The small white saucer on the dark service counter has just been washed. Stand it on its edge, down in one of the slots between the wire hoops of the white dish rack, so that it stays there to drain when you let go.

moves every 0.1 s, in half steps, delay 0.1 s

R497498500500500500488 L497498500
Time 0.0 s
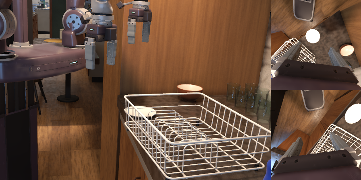C515 R475549510500600500555500584094e421446512 L505536582501600500556500583094e449440591

R502510511501502496500
R510526527501506486489
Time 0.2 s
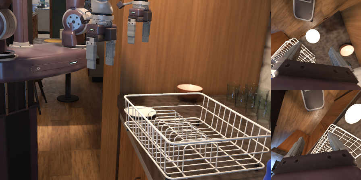C515 R475549510501600500555500584082e421446512 L505536582501600500556500583094e449440591

R518544546502510477500
R525556561504512471488
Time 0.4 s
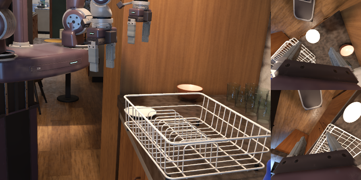C515 R476552514507600500557496582071e422446513 L505536582501600500556500583094e449440591

R526564569508514469500
R526564569512514467489
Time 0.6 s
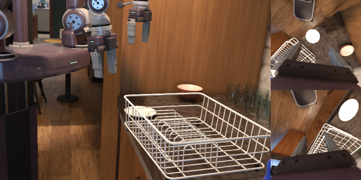C515 R479559520517599501560489579059e424448516 L505536582501600500556500583094e449440591

R524562565515514466500
R522560564517512468488
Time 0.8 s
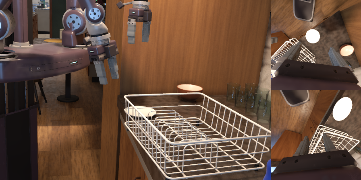C515 R482566528528596504562478575048e428451519 L505536582501600500556500583094e449440591

R521556563518512469500
R520554567522510467488
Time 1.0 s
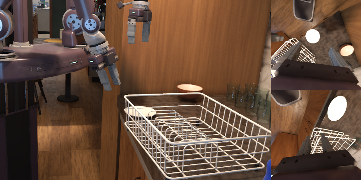C515 R485573534539592508563468571036e433455522 L505536582501600500556500583094e449440591

R520552557524508471500
R518550553527506473500
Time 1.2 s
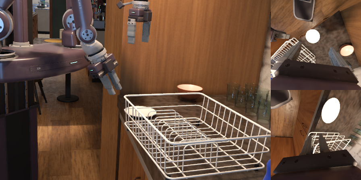C515 R487579540549586513561456566024e438460526 L505536582501600500556500583094e449440591

R516546549531502475500
R514544545532500477500
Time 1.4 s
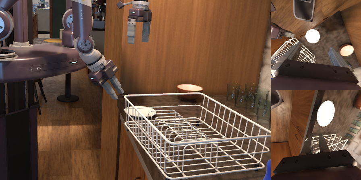C515 R489584546556580520558445560024e443467530 L505536582501600500556500583094e448440591

R513540540534500478500
R511536536534498481500
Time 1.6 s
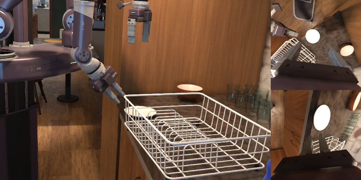C515 R491589551562573529553434553024e448475532 L505536582501600500556500583094e448440591

R510532530534498481500
R510532527534498481500
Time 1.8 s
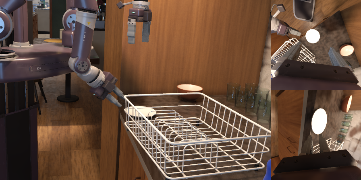C515 R493592554566565537548425545024e453484532 L505536582501600500556500583094e448440591

R507526520532496484500
R504518511527496487500
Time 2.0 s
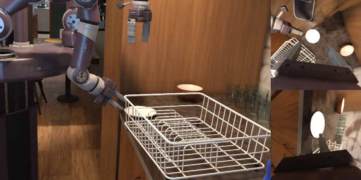C515 R494596557570556545543417535024e456492532 L505536582501600500556500583094e448440591

R502510504517498490500
R499504502 L497498498
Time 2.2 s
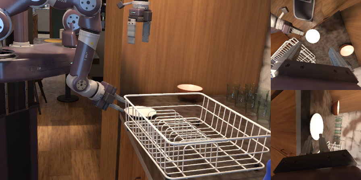C515 R494598558571549550540413529024e458499530 L505536582501600500556500583094e448440591

hold
R497498500
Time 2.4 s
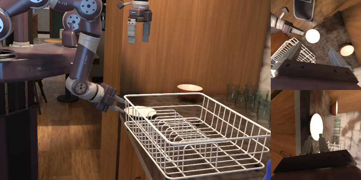C515 R495598558572547551538412527024e459502530 L505536582501600500556500583094e449440591

hold
hold
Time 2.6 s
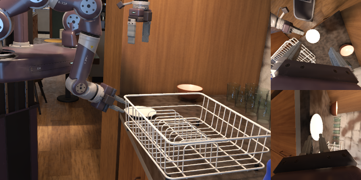C515 R494598558572547551538412527024e459502530 L505536582501600500556500583094e449440591

hold
R497498498
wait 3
R502506504
R507516510502500501500
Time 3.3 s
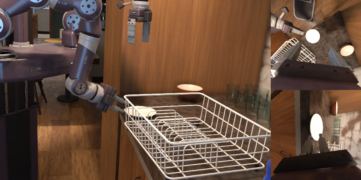C515 R494598558572547551538412527024e459502530 L505536582501600500556500583094e449440591

R509524514
R509528514
